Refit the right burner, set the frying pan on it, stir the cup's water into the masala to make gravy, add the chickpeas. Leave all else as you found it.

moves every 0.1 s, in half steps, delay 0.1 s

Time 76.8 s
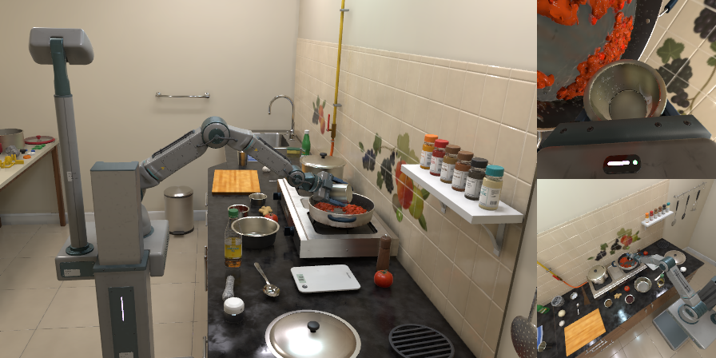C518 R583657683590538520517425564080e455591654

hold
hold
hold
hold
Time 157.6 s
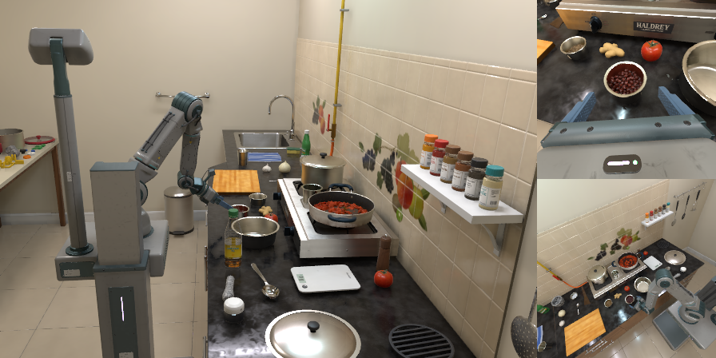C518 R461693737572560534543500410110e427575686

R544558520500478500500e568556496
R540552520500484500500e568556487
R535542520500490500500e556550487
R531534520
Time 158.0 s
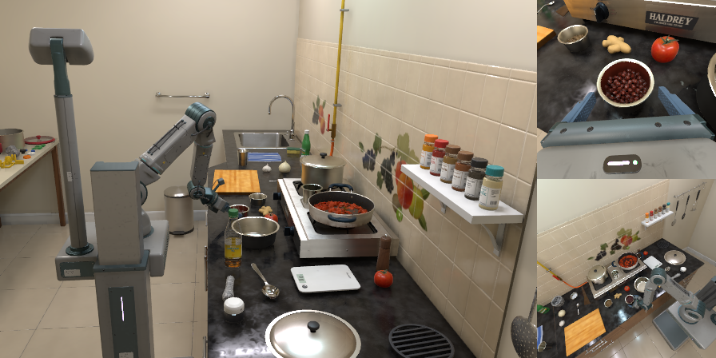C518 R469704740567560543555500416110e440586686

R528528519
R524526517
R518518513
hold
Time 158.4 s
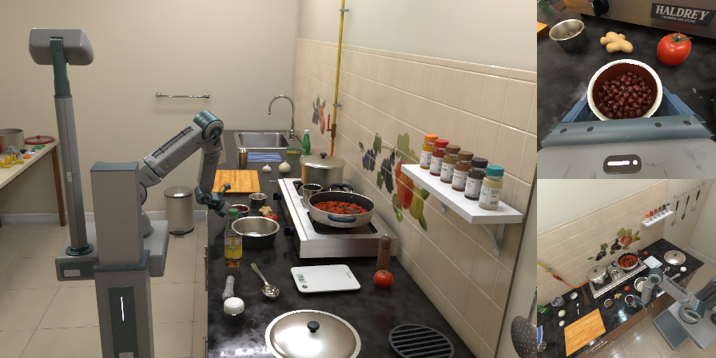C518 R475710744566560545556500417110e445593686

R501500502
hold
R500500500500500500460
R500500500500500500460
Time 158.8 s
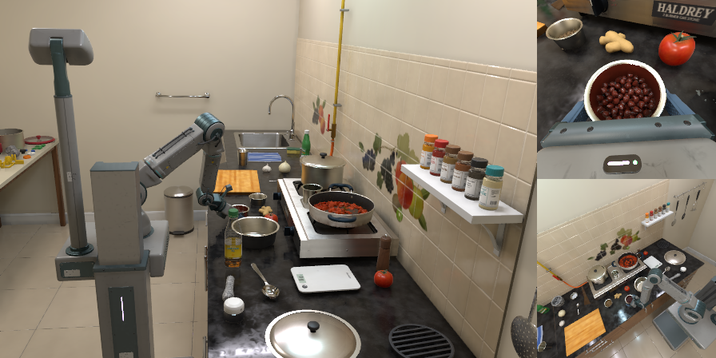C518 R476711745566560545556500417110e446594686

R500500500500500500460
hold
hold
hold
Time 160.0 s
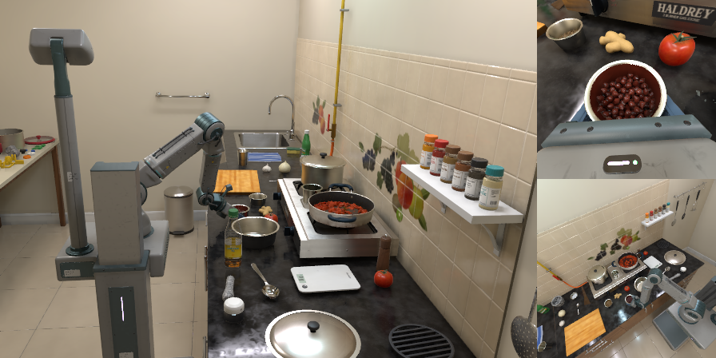C518 R476710745566560545556500417089e445593686

R505442493
R526442484502504499500
R545440474502506499500
R561440466500510500500
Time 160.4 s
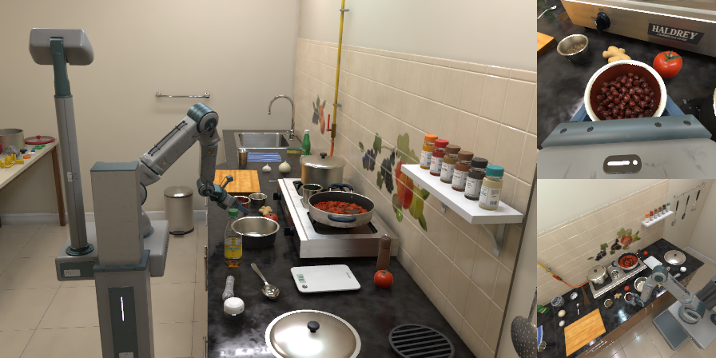C518 R478698744566560544556500417089e440583681

R571440459500510500500
R578436455500512500500
R587432450500514500500
R593430449500514500500
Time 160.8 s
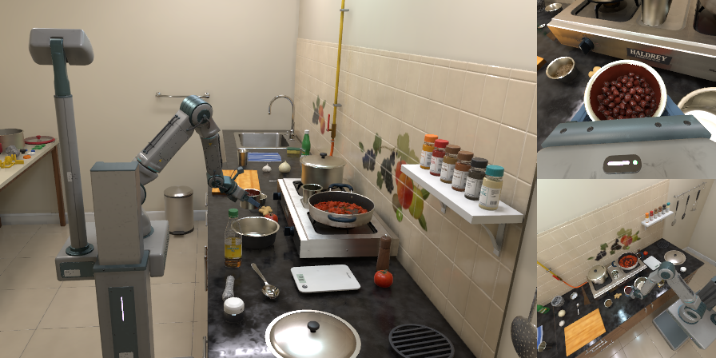C518 R492687736569560540550500413089e436575671

R596430446499514498500
R598432442499514498500
R598436438502514499500
R599442435502514499500
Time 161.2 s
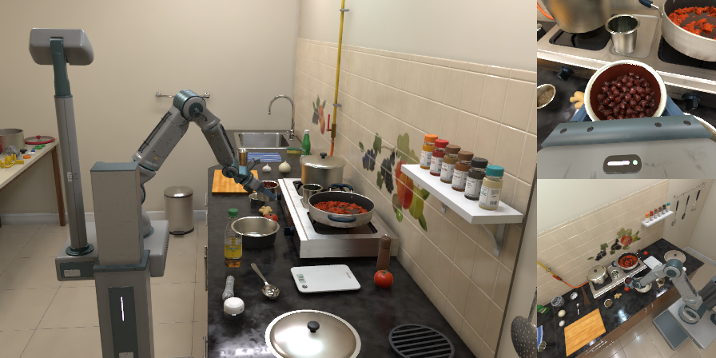C518 R511673725573560532541500409089e431569665

R599448430500514500500
R598454429499512498500
R598460424499512498500
R598468415500512500500
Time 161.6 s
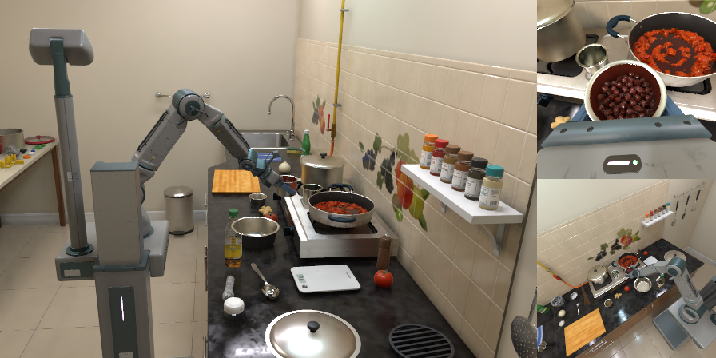C518 R531662711576560526533500405089e431568661

R595474414500510500500
R593484411500508500500
R592490409499508498500
R592494407502508499500
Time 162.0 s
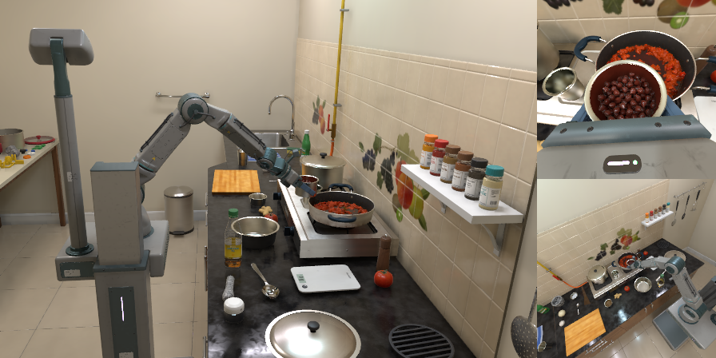C518 R550657694577560521526500403089e436572658

R590496408502506499500
R583496412499506498500
R574498421499506498500
R554498443
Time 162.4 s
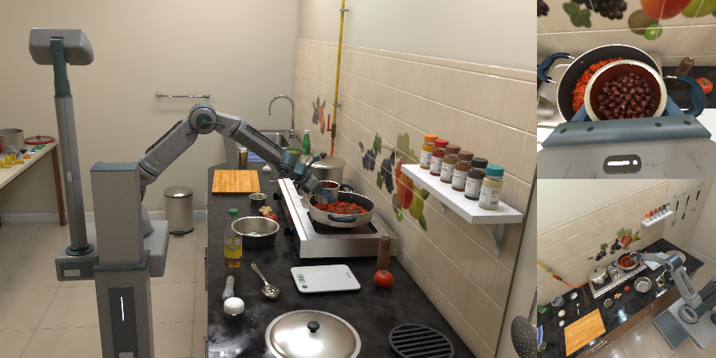C518 R568657675578560517521500402089e446580653

R538498460
R518496479500502500500
hold
R499496503
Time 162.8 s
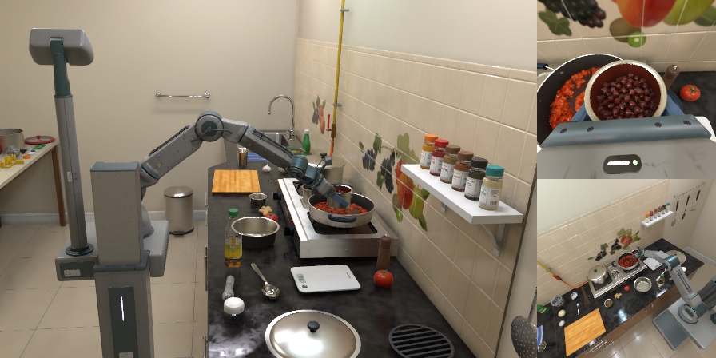C518 R577657666578560515519500402089e451585651

hold
hold
hold
R502500504492494497500
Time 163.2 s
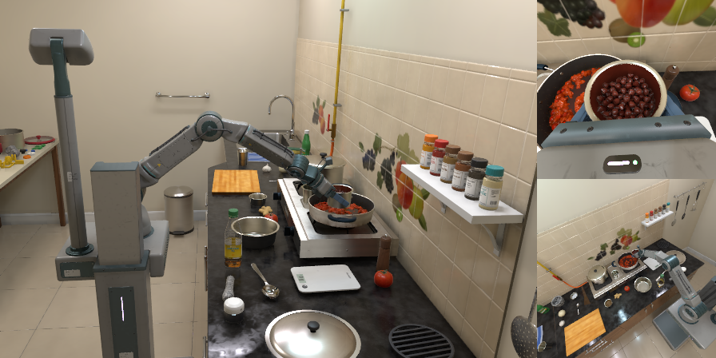C518 R577656666578560515519500402089e451585652

R505500506481486494500
R511502508474480493500
R514500509469476492500
R514502510467474492500
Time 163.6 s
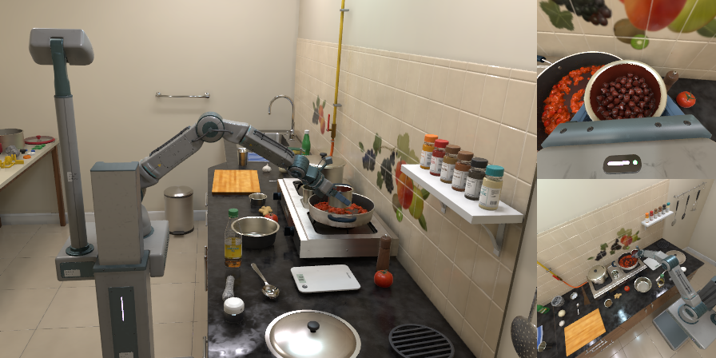C518 R578657667579560515527489404089e452586652

R513502511466474491500
R513500511466474491500
R512500510466474491500
R514500509466474491500
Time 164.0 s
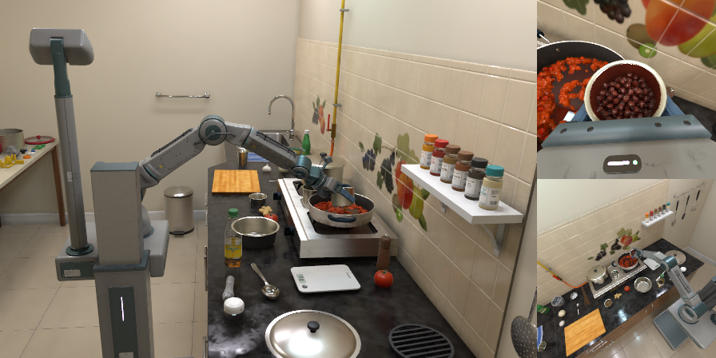C518 R581657669580559515542465416089e454589653

R514502509466474491500
R514502509466474491500
R512502510467474492500
R513502511467476492500
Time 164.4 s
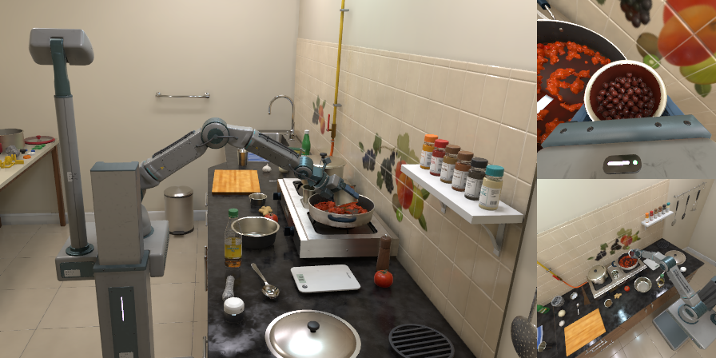C518 R584658671580558515553444436089e456592653

R513498511466476491500
R511500512465474489500
R512500510467476488500
R509498509468478487500
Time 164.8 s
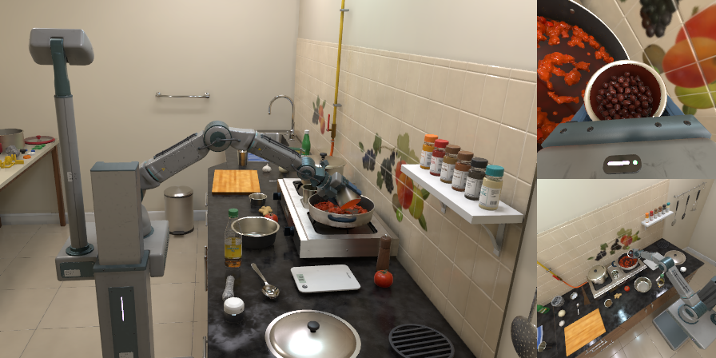C518 R587659673581557516558428462089e458594653

R506496511472482485500
R501494511476484483500
R501494511479486482500
R500494509479486482500
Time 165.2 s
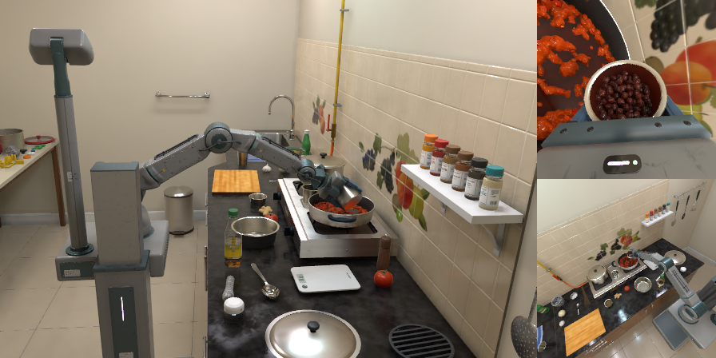C518 R589658675584552516554417485089e458595653

R498494510479486482500
R498492510479486482500
R498490510480488479500e498496510
R497488511480490479500e496496518
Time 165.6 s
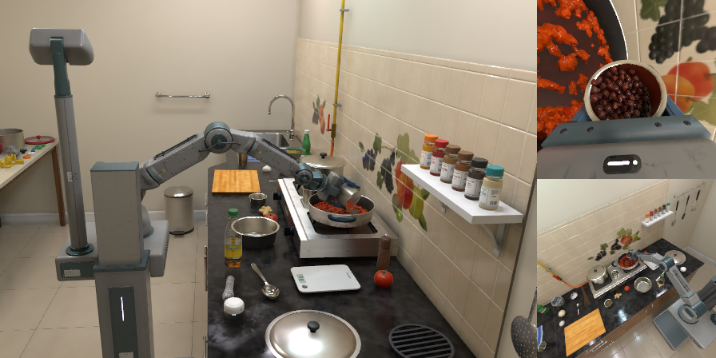C518 R589657677589543517543410503089e458595652

R495488512480490479500e494494519
R494484510480492479500e494496519
R493482508479492477500e493494522
R492482511479494477500
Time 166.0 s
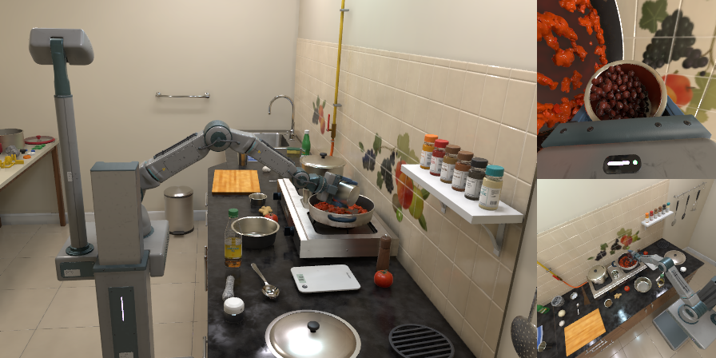C518 R588655679593532518529406519089e457594655

R491482509479494477500
R491480509481494476500
R489480508481496476500
R489476510481496476500
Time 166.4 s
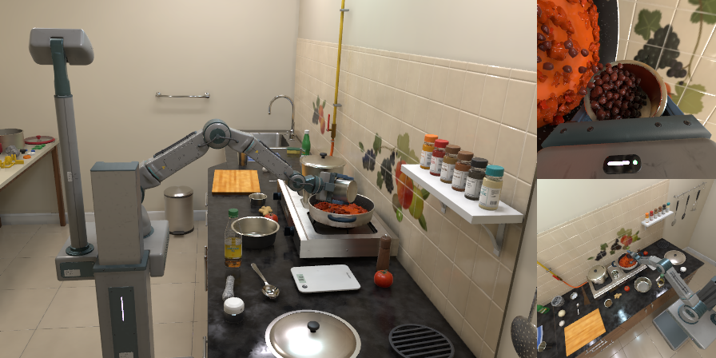C518 R586652681596520518513407534089e456593660

R488476511481498476500
R489474508480498474500
R487476509480500474500
R488476511481500476500
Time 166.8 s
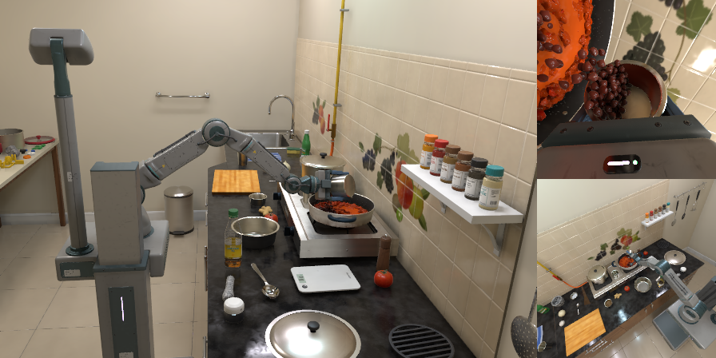C518 R584647683598506519496411546089e455593665

R488476511483500475500
R489476510484500479500
R492482506486500482500
R495488503492500489500
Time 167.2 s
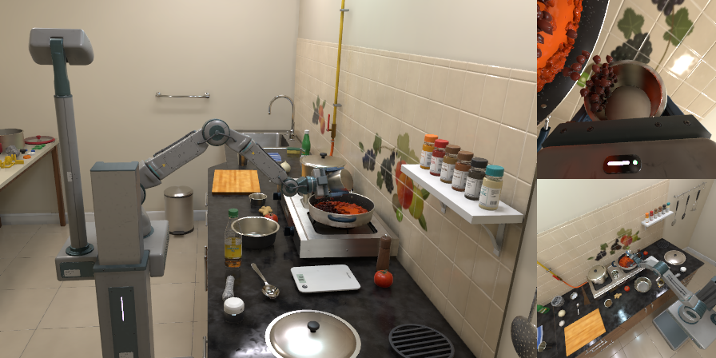C518 R582642685598492519482420557089e454594669

hold
hold
hold
hold
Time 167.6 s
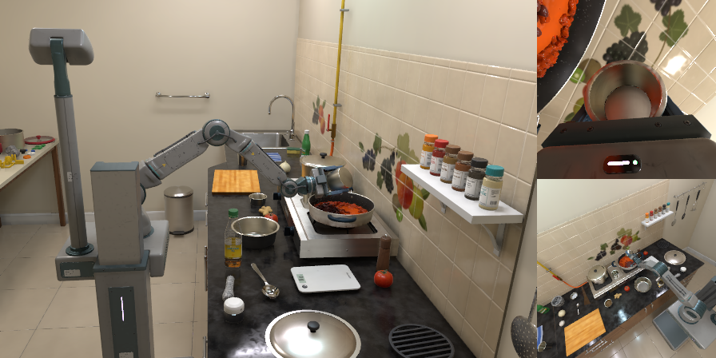C518 R581641686597488519478423560089e454595670

hold
hold
hold
hold
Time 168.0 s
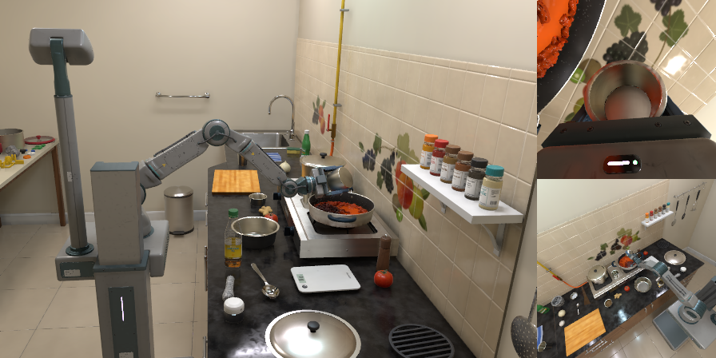C518 R581641686597488519478423560089e454595670

hold
hold
hold
hold
